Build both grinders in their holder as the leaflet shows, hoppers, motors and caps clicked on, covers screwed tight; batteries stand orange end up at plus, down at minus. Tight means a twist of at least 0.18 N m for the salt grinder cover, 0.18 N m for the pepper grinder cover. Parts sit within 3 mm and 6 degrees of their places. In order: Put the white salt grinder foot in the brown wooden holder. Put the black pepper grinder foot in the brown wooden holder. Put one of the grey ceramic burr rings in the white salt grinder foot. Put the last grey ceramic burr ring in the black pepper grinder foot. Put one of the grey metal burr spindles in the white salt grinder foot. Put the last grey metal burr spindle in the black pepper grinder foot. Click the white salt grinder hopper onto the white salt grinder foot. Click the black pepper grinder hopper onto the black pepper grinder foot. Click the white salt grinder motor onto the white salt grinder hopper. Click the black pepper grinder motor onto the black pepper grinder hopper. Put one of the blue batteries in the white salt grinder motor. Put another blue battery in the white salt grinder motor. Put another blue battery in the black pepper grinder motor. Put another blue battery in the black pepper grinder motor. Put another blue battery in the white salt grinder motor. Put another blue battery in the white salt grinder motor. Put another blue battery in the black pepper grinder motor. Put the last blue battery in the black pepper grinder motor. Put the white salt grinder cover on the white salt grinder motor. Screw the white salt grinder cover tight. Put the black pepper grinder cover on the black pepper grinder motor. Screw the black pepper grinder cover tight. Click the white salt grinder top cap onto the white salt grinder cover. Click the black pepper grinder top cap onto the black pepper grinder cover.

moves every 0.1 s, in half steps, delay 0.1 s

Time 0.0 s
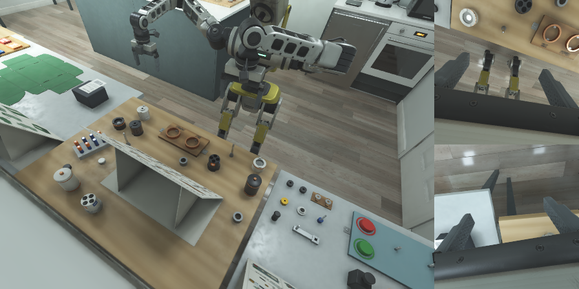C549 R422644502500600500591500460110e461578562 L527608392500600500408500540110e597570401

hold
B505500501
B518500503
B534500506
B546500508
B550500508
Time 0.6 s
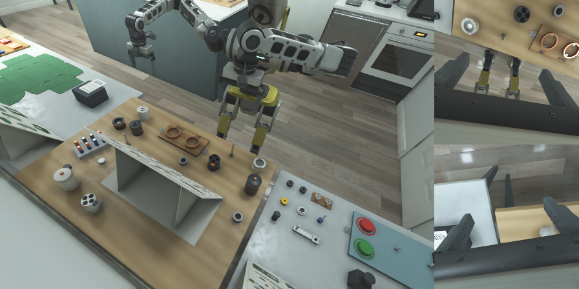C549 R418644491500600500592500461110e457578554 L524608383500600500408500539110e595570395

B546501507
B535501506
B518500503
B507500507
B508500520
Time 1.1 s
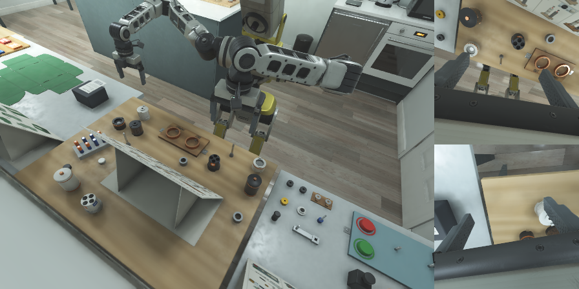C549 R411644470500600500593500463110e448578532 L520609364500600500407500537110e589570376

B517500538
R500500492 L502504492 B526501551
B529502555
R501500498 B525501549
B517500534
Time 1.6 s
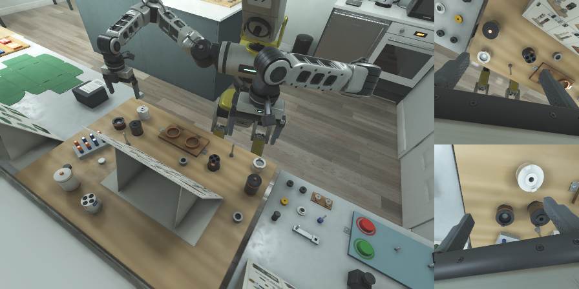C549 R411644437500600500598500478110e437578507 L535608349500600500402500522110e600570373

R499500504 L497498503 B507500514
R498500506
hold
hold
hold
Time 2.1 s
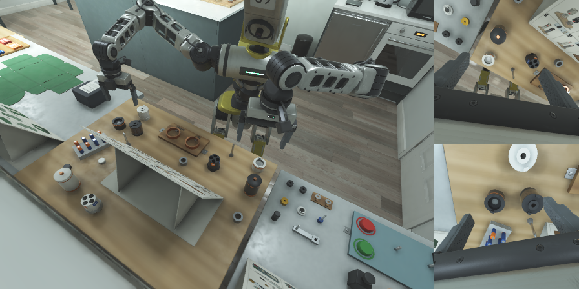C549 R411644429500600500598500482110e434578496 L539608346500600500402500518110e604570372

hold
hold
R532502482500484500460 L538498505494496500500
R567506464498468499500 L576496510487492500500
R594506451498454501500 L594496513485490500500
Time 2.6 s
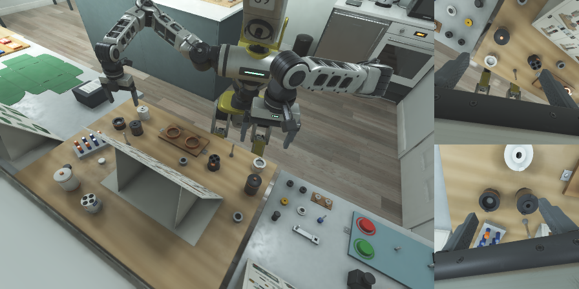C549 R415645426500600500600500490080e434579496 L544608347500600497401501516110e607570372

R606508446496442501500 L590496514485490500500
R610510445496434499500 L588496513485490500500
R612510446497430497500 L590494514485490500500e585502536
R613510448497426497500 L590494514488490499500e582506541
R610510451497422497500 L588496513488490499500e579514542
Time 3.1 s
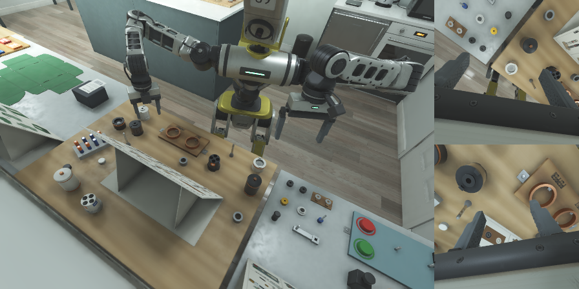C549 R445647411501600497588500547070e426586485 L569607351500598482400501506110e633570379

R605508454497424497500 L590496512485490500500e576520545
R602508457497426497500 L590496512485490500500e573524549
R599510461497426495500 L590496514486490498500e568528551
R599510461499424496500e523586367 L590496514486490498500e565532557
R603510462499424496500e533550368 L590494514485490500500
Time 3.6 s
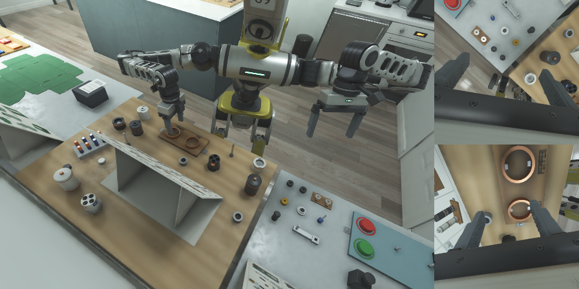C549 R473650400507600497535500594070e419614454 L593606354503595469400502497110e654576392

R605508462499422496500e536512377 L590494512487490500500
R604510464499420496500e542492385 L590494512487488500500
R603510464501420496500e554486387 L590496514485488500500
R604510464501422496500e565488392 L590496514486490498500
R608510465502422494500e580498399 L584496512488492499500
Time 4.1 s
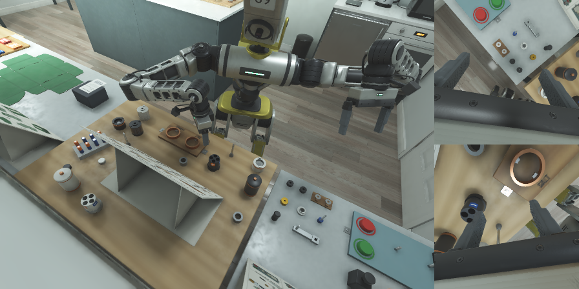C549 R501652390509599505462499592070e431618419 L618604358506590457401500486110e669589409

R610512466502422494500e589488405 L552496509492494500500
R612514466504422495500e599484412 L518498503
R615514465503424497500e611492422
R617514466503428497500e622500434
R618518468501434496500e619502450
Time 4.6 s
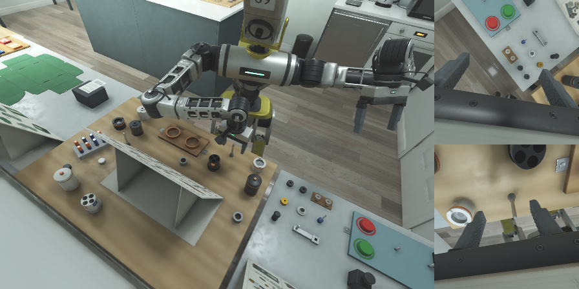C549 R531656380505599514410499543070e457616394 L627604359508588453401500483110e673596417

R613522471501440496500
R595526476502452499500
R570528483502466499500
R538518490501482498500
hold
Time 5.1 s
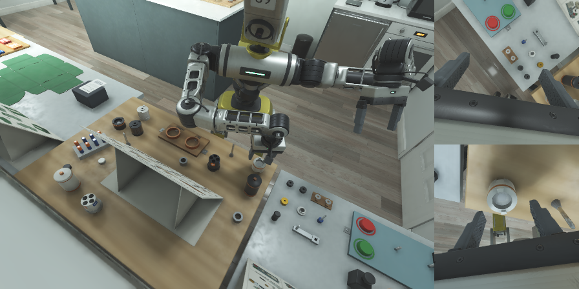C549 R556662374499598518400499498070e487616385 L627604359508588453401500483110e673596417

R501502498
hold
R500500500
hold
R500508500501500498500
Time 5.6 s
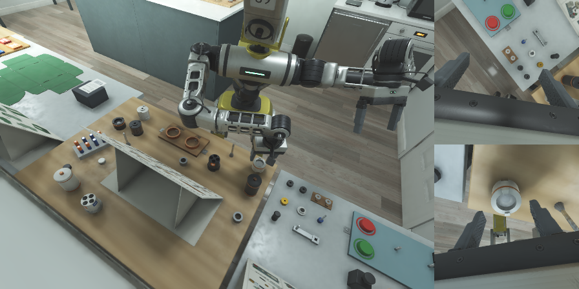C549 R556662374499598517400499498070e488616385 L627604359508588453401500483110e673596417

R498520501501498498500
R498532501500496500500
R500536500
R502532501
R500524500
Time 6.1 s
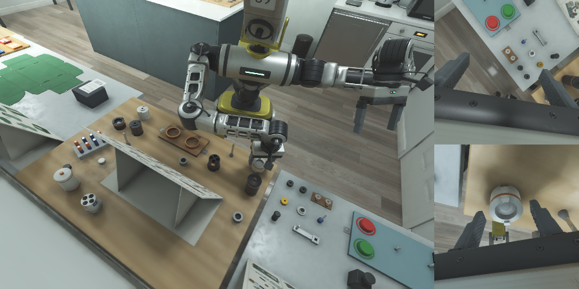C549 R556669374499598517400500496070e488620385 L627604359508588453401500483110e673596417

R500514500
hold
hold
R500500500
hold
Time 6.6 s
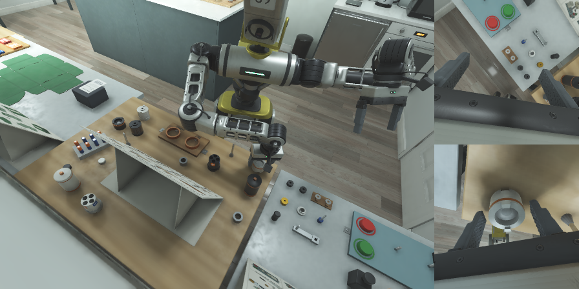C549 R556672374499598517400500496070e488621386 L627604359508588453401500483110e673596417

R500500500500500500473
hold
hold
hold
R496484501500502500500
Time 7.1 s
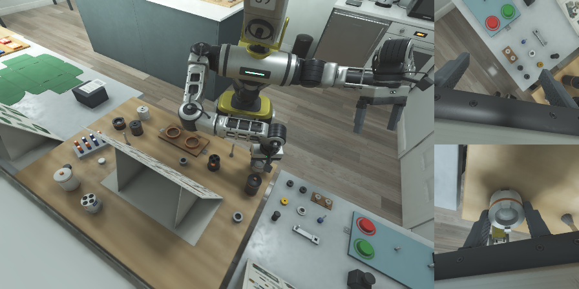C549 R556672374499598517400500496050e488621386 L627604359508588453401500483110e673596417

R487454502500504500500
R462436501501506498500
R429438500501510498500
R402452500501514498500e402462515
R392466506501516498500e388460527
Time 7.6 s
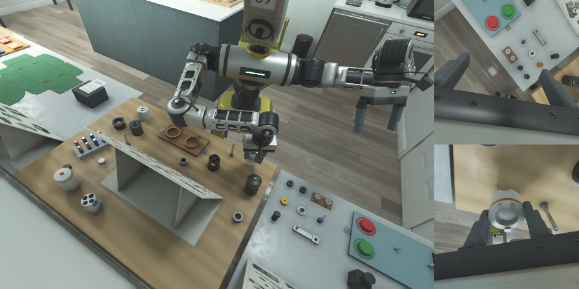C549 R545659374502599517400501503050e479617386 L627604359508588453401500483110e674596417

R389476515501516496500e390476540
R389484523501518496500e392492554
R389488530501518498500e395498565
R391490539502518499500e401500575
R394492548501518498500e406496587
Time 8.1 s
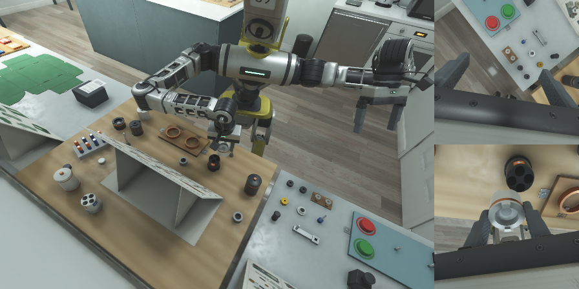C549 R515654380508598516402505519050e449611398 L627604359508588453401500483110e674595417

R400496556501518498500e410496599
R404504563501516498500e420496610
R411516569501514498500e429498621
R432532561501512498500e450500606
R458548542502508499500
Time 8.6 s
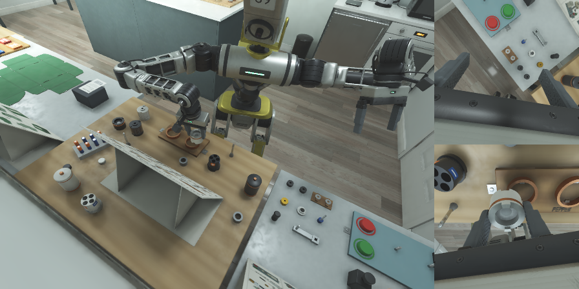C549 R489655396512598513406507534050e426610427 L627604359508588453401500483110e673596417

R481544522502504501500
R493522508
hold
R500500500
hold
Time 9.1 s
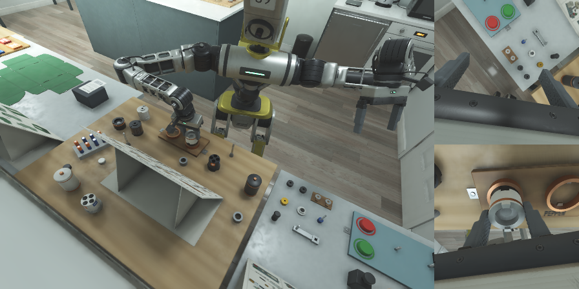C549 R486662400513598514407507536050e422612437 L627604359508588453401500483110e673596417

R501504498
R504508499501498498500
R504512499
R502512499500498500500
R498508499
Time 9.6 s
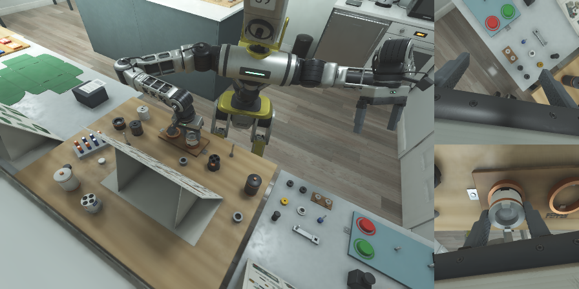C549 R486664400513598514407507535050e422612437 L627604359508588453401500483110e673596417

R496504501
R495504503501500502500
R500506500502500507500
R500510500503500509500
R502512499503500509500
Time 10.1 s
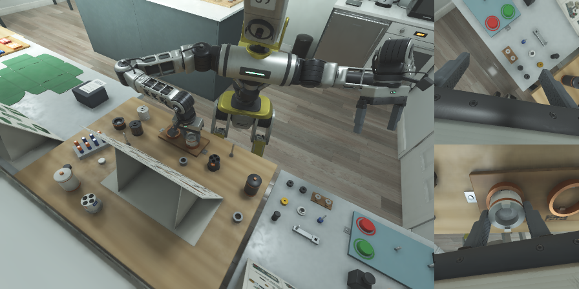C549 R486666400510598515406504535050e423613436 L627604359508588453401500483110e673596417

R502512499
R502510501
R500508500
hold
hold
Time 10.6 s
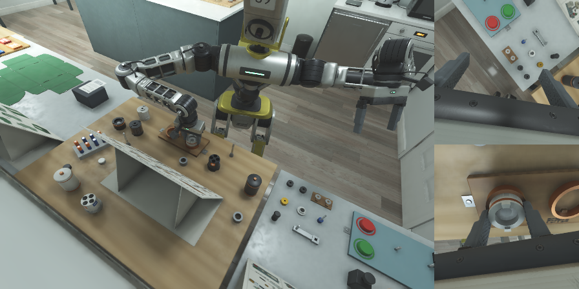C549 R486668400507598517406501535050e424615433 L627604359508588453401500483110e673596417

hold
R500502500500500500519
hold
hold
hold
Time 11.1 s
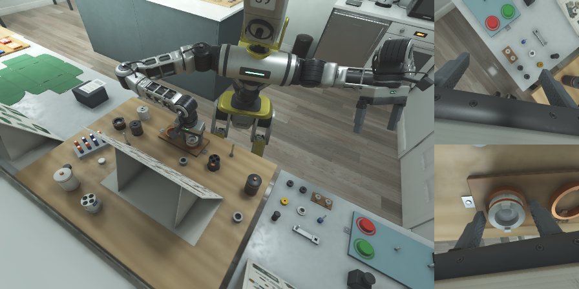C549 R486669400507598517406500535069e424615433 L627604359508588453401500483110e673596417

R495482503500502500500
R486452504500504500500
R459444513502512501500
R420464524504524499500
R392484533505534497500
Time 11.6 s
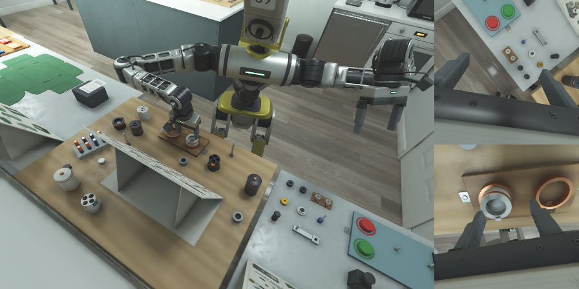C549 R480660402508598517409500541069e422611437 L627604359508588453401500483110e673596417

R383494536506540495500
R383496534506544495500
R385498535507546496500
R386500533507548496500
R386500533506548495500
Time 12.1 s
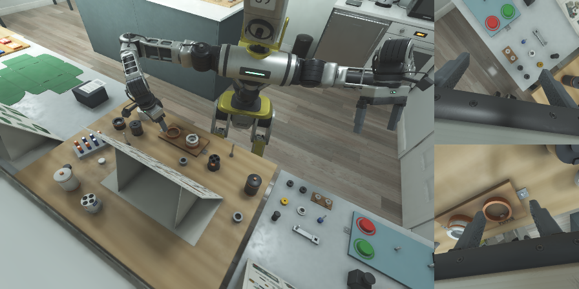C549 R449658412519597517432501574069e420603470 L627604359508588453401500483110e673596417

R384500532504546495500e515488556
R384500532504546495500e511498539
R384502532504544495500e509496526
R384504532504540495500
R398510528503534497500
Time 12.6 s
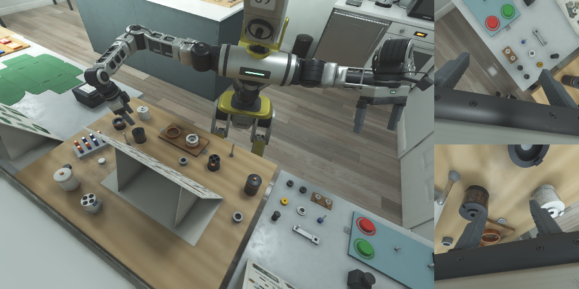C549 R417659421531595509470501595069e423599483 L627604359508588453401500483110e673596417

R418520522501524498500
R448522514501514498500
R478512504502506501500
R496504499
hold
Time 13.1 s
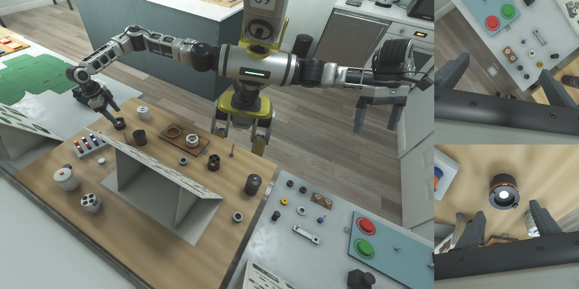C549 R401662425534594505486500599069e422599481 L627604359508588453401500483110e673596417

hold
R501514498500498500500
R501528498500496500500
R500536500
R500536500
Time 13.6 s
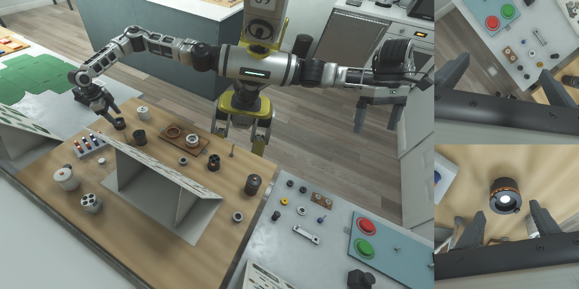C549 R402666425534594506484500599069e422600480 L627604359508588453401500483110e673596417

R500528500
R500518500
R500510500
hold
hold
